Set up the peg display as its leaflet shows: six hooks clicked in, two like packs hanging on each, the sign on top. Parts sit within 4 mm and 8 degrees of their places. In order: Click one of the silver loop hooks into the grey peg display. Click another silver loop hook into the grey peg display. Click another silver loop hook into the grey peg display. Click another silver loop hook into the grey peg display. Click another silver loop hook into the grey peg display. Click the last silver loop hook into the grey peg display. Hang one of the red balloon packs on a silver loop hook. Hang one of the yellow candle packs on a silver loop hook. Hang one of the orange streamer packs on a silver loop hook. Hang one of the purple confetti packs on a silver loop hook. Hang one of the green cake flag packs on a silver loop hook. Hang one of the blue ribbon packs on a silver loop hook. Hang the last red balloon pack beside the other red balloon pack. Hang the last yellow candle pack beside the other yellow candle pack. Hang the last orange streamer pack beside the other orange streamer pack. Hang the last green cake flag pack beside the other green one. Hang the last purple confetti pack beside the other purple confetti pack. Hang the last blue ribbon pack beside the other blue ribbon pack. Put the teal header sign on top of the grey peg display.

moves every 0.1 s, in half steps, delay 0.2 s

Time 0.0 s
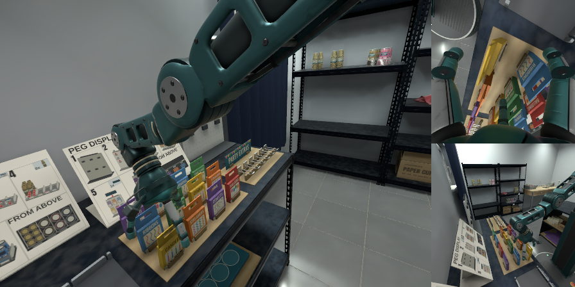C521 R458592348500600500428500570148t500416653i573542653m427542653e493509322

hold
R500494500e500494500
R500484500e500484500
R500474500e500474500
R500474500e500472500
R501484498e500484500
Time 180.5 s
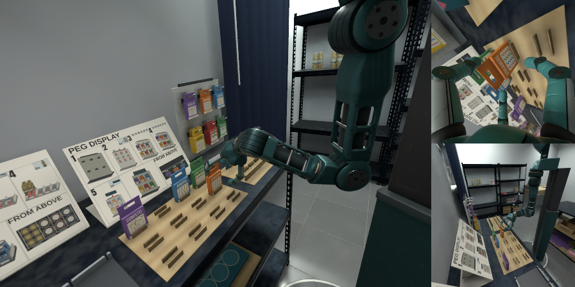C521 R495592408451579537479531407089t500447652i545526652m454526652e581576367

R489540507t500508500i493496500m507496500
R494530504t500501500i498499500m502499500
R497516503t500505499i494496499m507496499
Rt500509498i490494498m511494498
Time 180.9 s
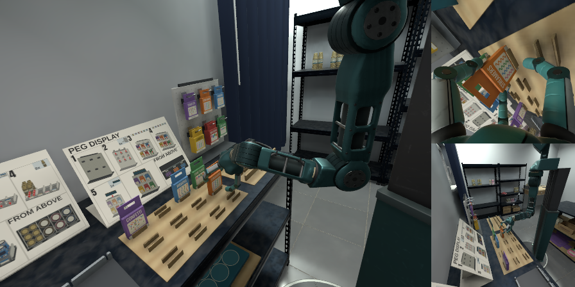C521 R492601410451579538478531408080t500452653i541524652m457525652e581576367

Rt500512498i486492497m515491497
hold
Rt500514498i491495498m516491497
hold
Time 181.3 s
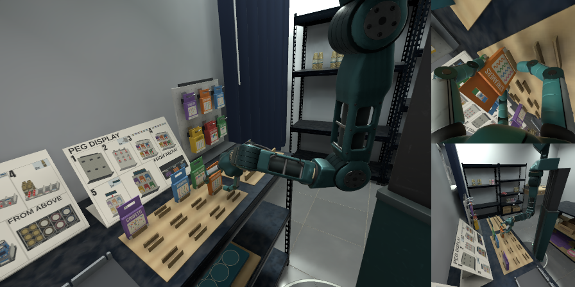C521 R492602410451579538478531408068t500453652i529516650m460523652e581576367

R500498500i497498500m516491497
R500482500
R501462503
R503442516
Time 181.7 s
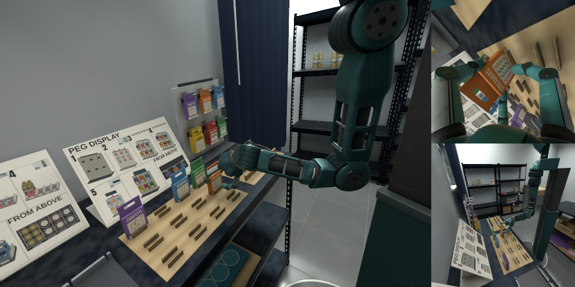C521 R492602410451579538478531407064t500454652i524514649m460523652e581576367

R506430532
R511428556
R515432576
R515434589
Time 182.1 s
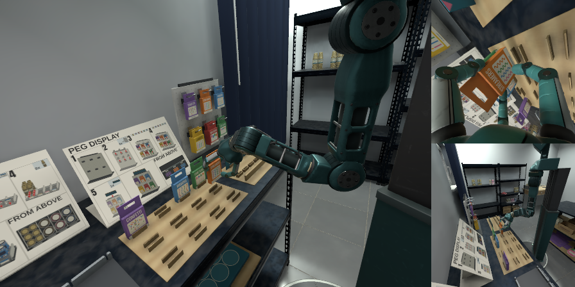C521 R493589415451579538478531407064t500454652i524514649m460523652e578576368

R514436591
R515438589
R517440590
R517440590
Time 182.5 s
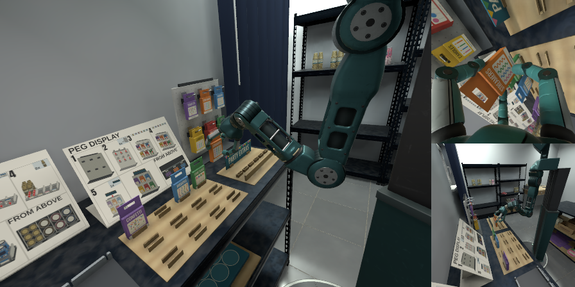C521 R496575434451579537478530407064t500454652i524514649m460523652e569575372

R516438592
R516438592
R517440590
R517440590
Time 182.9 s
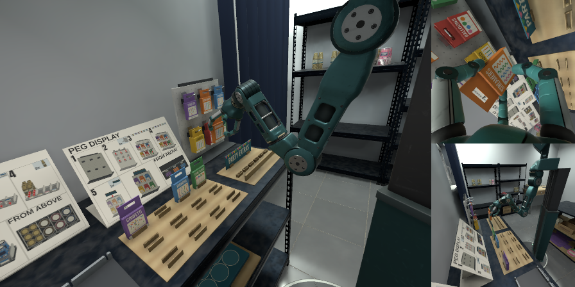C521 R500562453451579537478530407064t500454652i524514649m460523652e559572384

R515440589
R512440590
R509444589
R495452585
